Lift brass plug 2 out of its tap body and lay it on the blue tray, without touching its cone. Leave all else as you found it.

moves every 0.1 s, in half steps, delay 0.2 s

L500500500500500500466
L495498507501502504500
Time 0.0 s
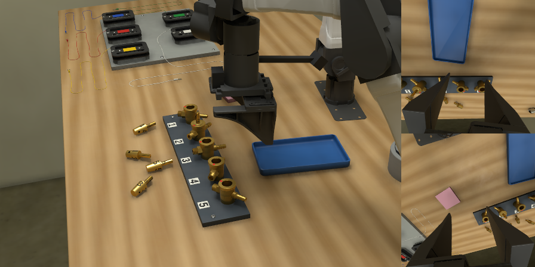C531 R517616527501600499506499400075 L522629460501600500505500400075

L488492515503506510500
L477490530505510521500
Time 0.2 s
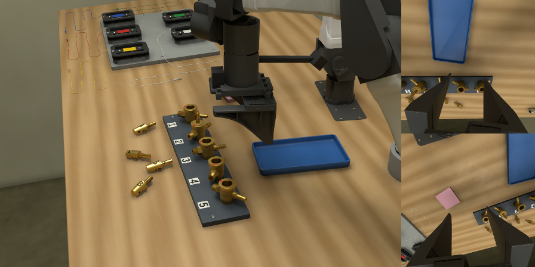C531 R517616527501600499506499400075 L522629460500600500505500400041

L464490547510518531500
L458494559510522538500
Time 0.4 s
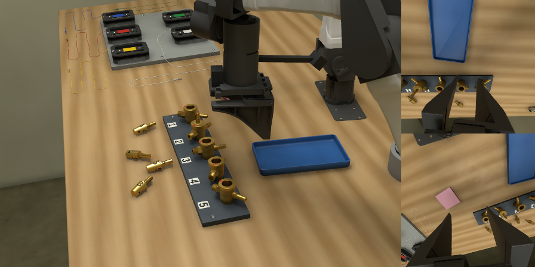C531 R517616527501600499506499400075 L520628462496600501503501400041

L454498564511524542500
L453502566509524541500
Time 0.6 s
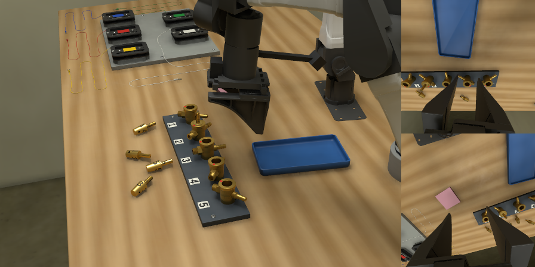C531 R517616527501600499506499400075 L516627467483598505495504400041

L453508566509524541500
L455508562509524541500
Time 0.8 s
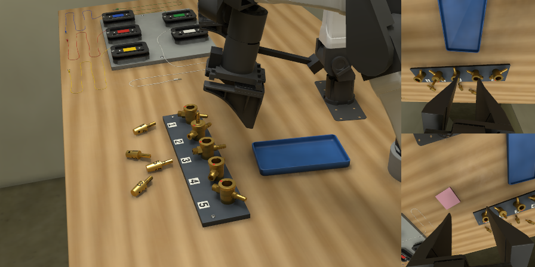C531 R517616527501600499506499400075 L513627471474596508490506401041

L458506559511524542500
L464508553509524539500
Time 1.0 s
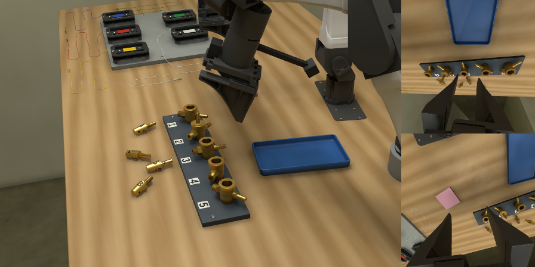C531 R517616527501600499506499400075 L509627477463592514482508402041

L465502551511522540500
L463498551512522543500
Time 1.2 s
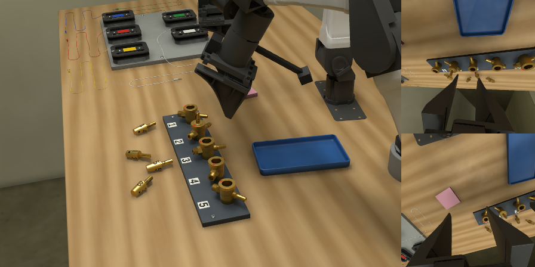C531 R517616527501600499506499400075 L505629482453586520473507404041

L463496551514522545500
L466502543514522545500
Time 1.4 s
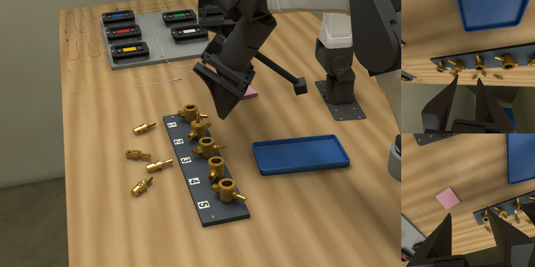C531 R517616527501600499506499400075 L502630486446581524468507405041

L471508534514522543500
L479510522511520536500
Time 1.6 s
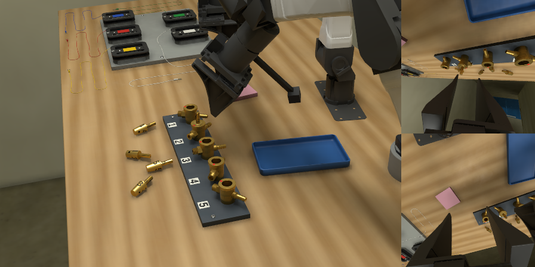C531 R517616527501600499506499400075 L499631490438573531461506408041

L486504514507514528500
L493498508506510519500
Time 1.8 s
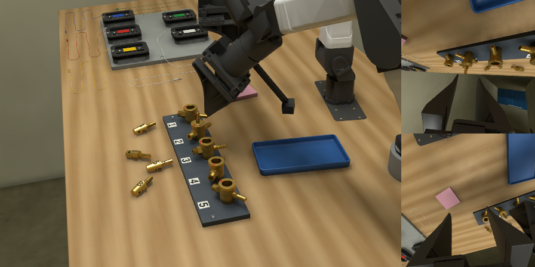C531 R517616527501600499506499400075 L497633492433565537455504411041

L496492505
hold
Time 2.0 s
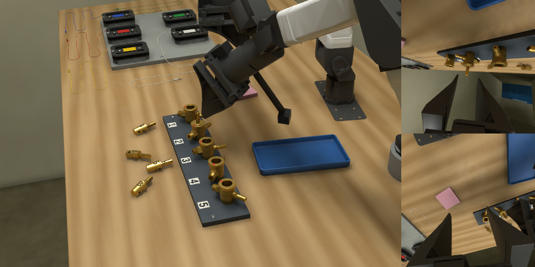C531 R517616527501600499506499400075 L496634493430560540452503412041

hold
L502490501
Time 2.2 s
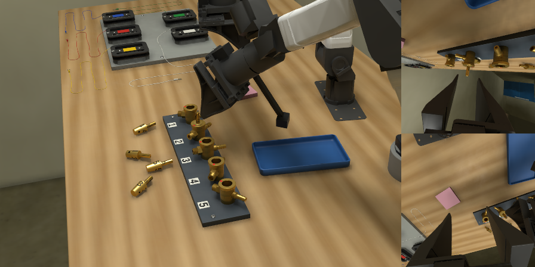C531 R517616527501600499506499400075 L495634493430559540452503413041

L490502505
L479512512
L469520521
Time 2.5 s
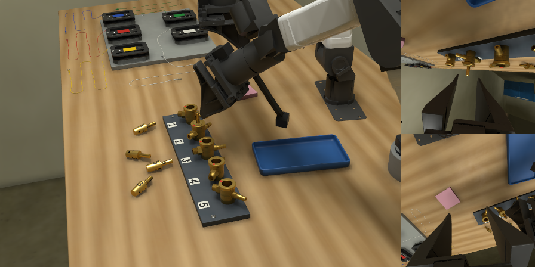C531 R517616527501600499506499400075 L495634493430559540452503412041

L460526524
L461524520
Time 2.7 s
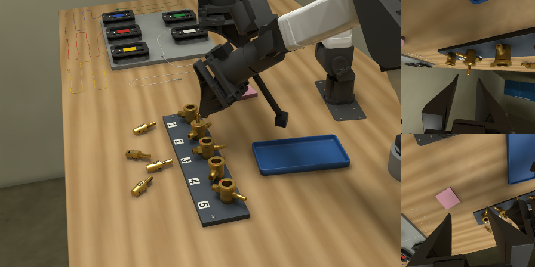C531 R517616527501600499506499400075 L494634494430558541451503413041

L467516514502500501500
L479508512
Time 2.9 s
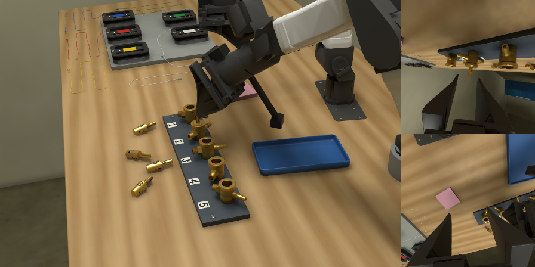C531 R517616527501600499506499400075 L491636496430558541451503413041

hold
hold
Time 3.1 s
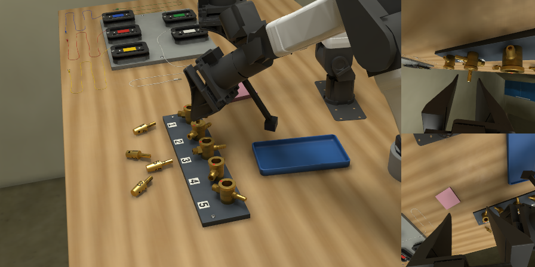C531 R517616527501600499506499400075 L489638496430558541451503413041

hold
L492500506501500503460
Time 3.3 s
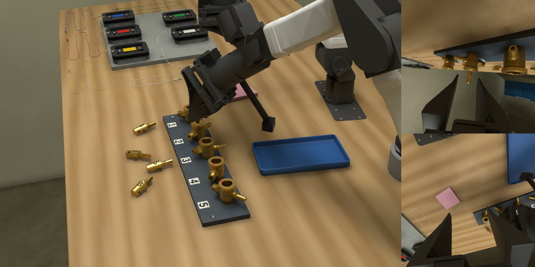C531 R517616527501600499506499400075 L489638497430558541451503413041

hold
hold
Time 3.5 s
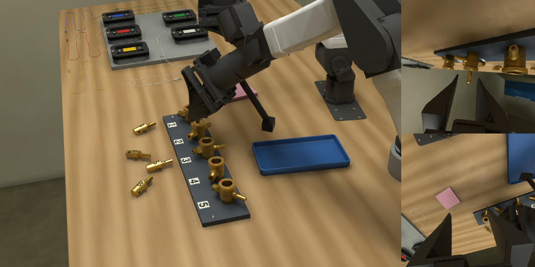C531 R517616527501600499506499400075 L489638497430558541451503413032

hold
hold
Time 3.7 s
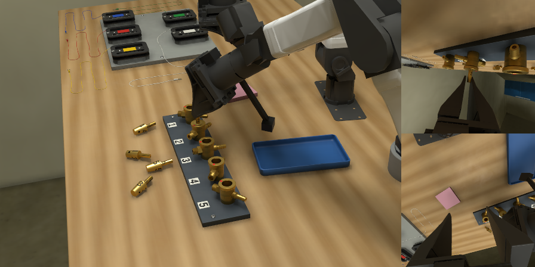C531 R517616527501600499506499400075 L488638496429558540452502412007

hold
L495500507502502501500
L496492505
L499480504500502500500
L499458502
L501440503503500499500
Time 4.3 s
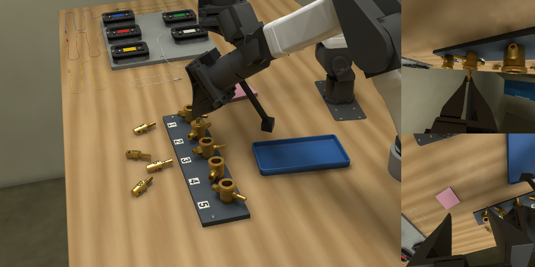C531 R517616527501600499506499400075 L488637496429558541452502412007

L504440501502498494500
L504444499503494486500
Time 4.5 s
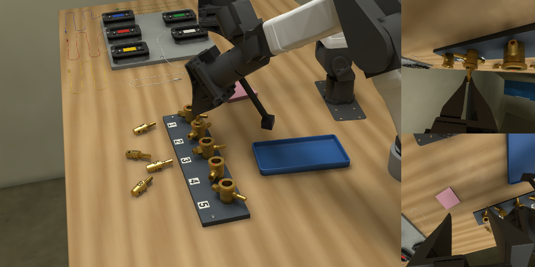C531 R517616527501600499506499400075 L489635496430560539452502412008

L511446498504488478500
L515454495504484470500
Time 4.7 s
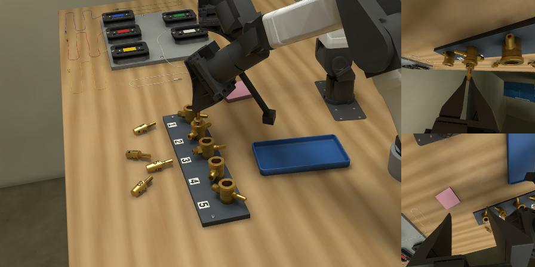C531 R517616527501600499506499400075 L490633496432563538453502412008

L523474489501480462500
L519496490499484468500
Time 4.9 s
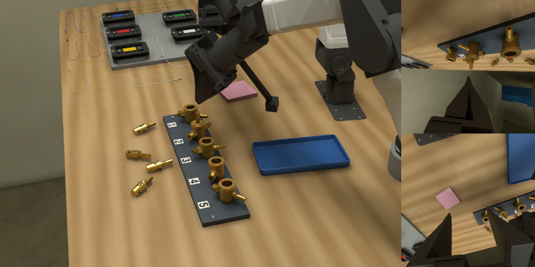C531 R517616527501600499506499400075 L491627496435566537457508410000

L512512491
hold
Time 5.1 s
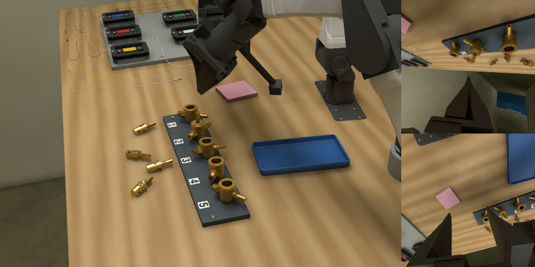C531 R517616527501600499506499400075 L493625495441573534463513408000

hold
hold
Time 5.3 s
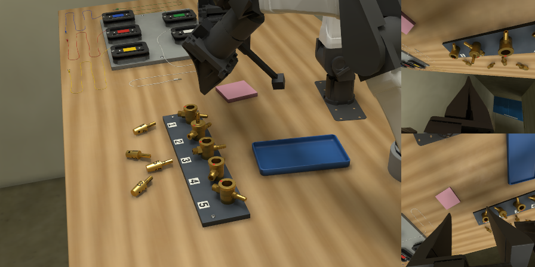C531 R517616527501600499506499400075 L494625494442574533464513408000

L500500500500500500500
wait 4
L496508501500502506540
L490518503502506513540
L482532502501508522539
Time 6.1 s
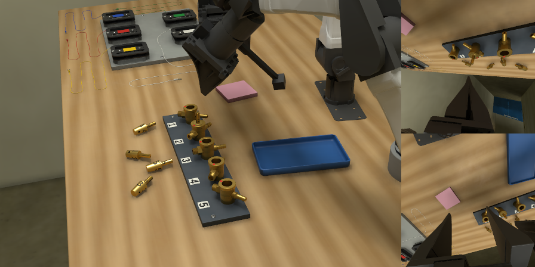C531 R517616527501600499506499400075 L494625495442574533463513408000

L480536503501510526500
L476534507502512530500
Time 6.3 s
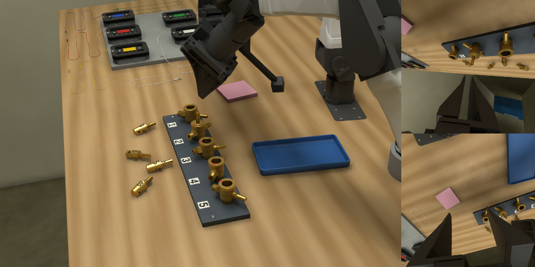C531 R517616527501600499506499400075 L493629495439571535461510409041

L478532509503512529500
L485526507502510524500
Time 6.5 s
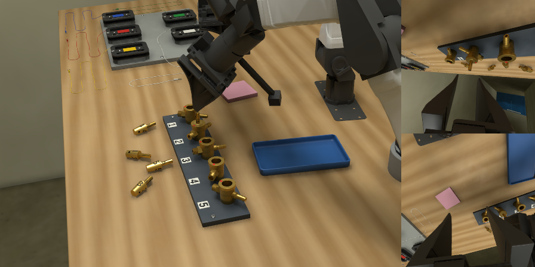C531 R517616527501600499506499400075 L490634495435567536457507410041

L492516506502508518500
L497508503
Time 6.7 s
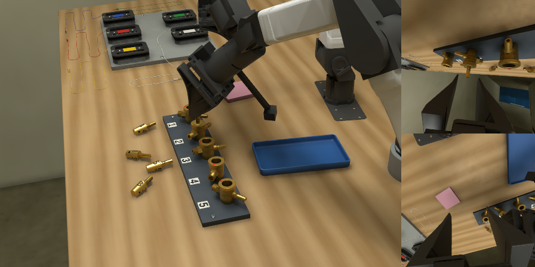C531 R517616527501600499506499400075 L489637496432563538455505411041

L500500500500502506500
hold
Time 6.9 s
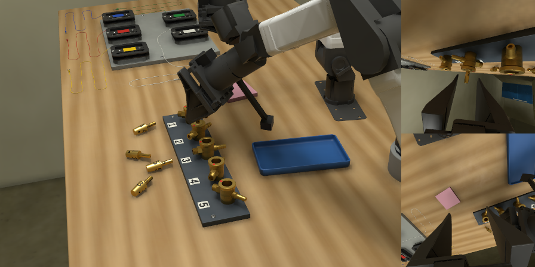C531 R517616527501600499506499400075 L488639496430560540452503412041

hold
L502494501501500503460
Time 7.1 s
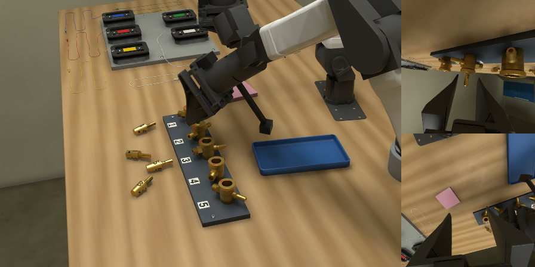C531 R517616527501600499506499400075 L488639496430559540452502412041

hold
hold
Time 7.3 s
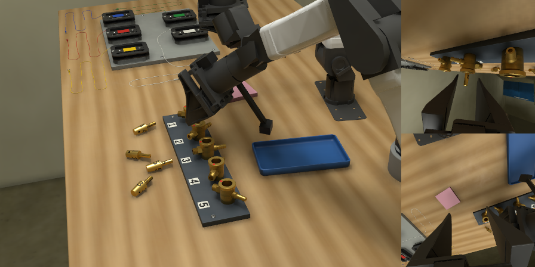C531 R517616527501600499506499400075 L488639496430559540452502412024

hold
hold
